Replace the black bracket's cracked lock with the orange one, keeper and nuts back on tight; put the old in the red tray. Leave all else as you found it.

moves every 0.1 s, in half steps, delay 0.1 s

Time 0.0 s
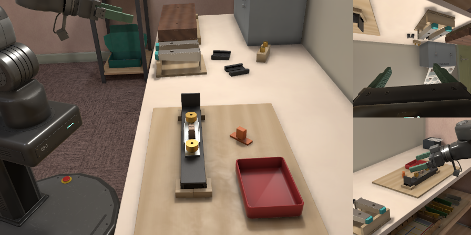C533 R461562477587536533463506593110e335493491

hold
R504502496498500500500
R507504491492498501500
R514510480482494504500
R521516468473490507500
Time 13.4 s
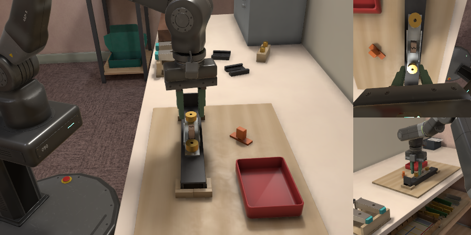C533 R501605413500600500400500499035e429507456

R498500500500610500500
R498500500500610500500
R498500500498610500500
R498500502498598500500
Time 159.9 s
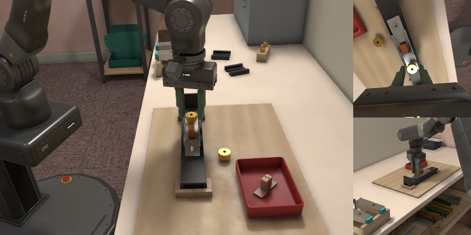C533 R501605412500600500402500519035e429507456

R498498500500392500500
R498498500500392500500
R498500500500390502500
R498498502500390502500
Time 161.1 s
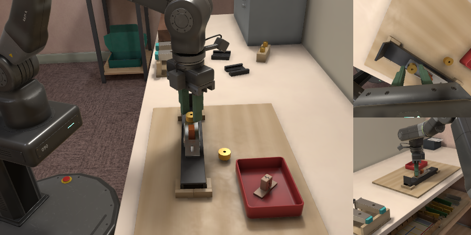C533 R501605412500600500575500434035e429507456

R498498502500390500500
R498498502500390500500
R498500500500390500500
R500500500500394500500
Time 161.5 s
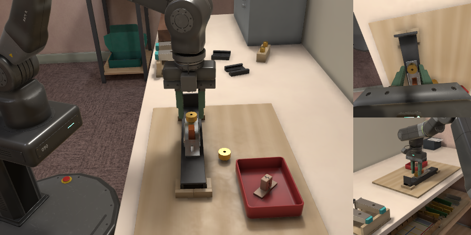C533 R501605412500600500600500501035e429507456

R500500500500410500500
R498500500500432500500
R498498500500462498500
hold
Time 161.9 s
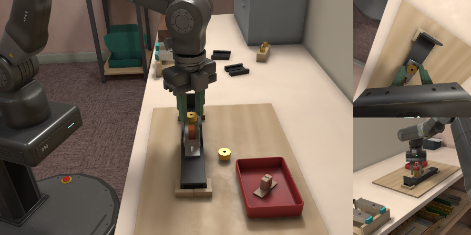C533 R501606412500600500581500558035e429508456

hold
hold
R498500502500500500465
hold
hold
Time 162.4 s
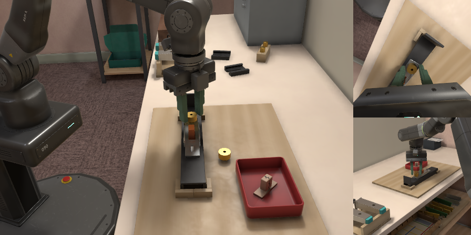C533 R501606412500600500580500560033e429507456

hold
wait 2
R498498500500508500500
R498498500500520500500
R498498500500544500500
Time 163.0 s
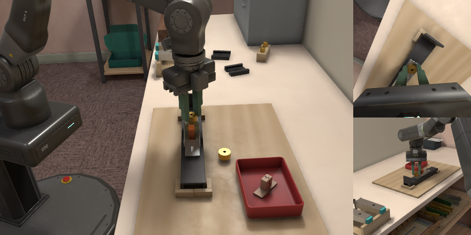C533 R501606412500600500583500556024e429507456

R498498500500576500500
R498498500500596500500
R498498500500604500500
R498498500500604500500
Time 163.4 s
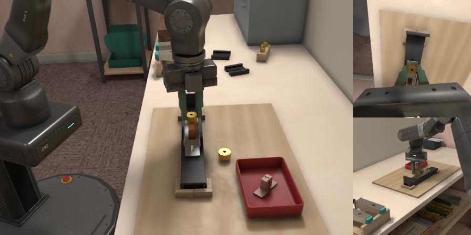C533 R501606412500600500600500510024e429507456

R498498500500604500500
R498498500500604500500
R498498500500604500500
R498498500500606500500
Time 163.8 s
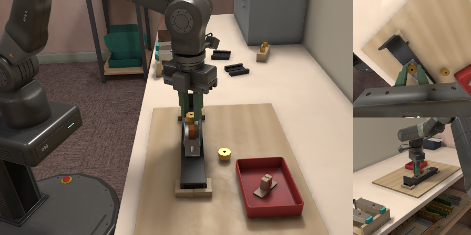C533 R501606412500600500577500436024e429507456

R498498500500606500500
R498498500500604498500
R498498500500604498500
R498500500500604500500
